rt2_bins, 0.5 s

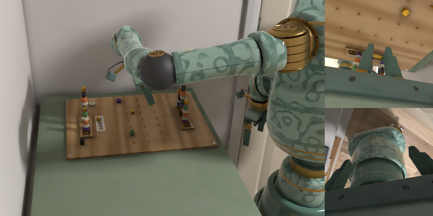R 228 -60 715, 0 0 -100, 0 -100 0, 110. L 465 256 919, -24 -26 -94, 73 -68 0, 21. Base. Camera -252 1215 1583, 49 -71 -50, -81 -59 3

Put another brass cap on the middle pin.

0 128 128 128 128 128 128 0 173 140 108 128 128 128 205 128 128 128
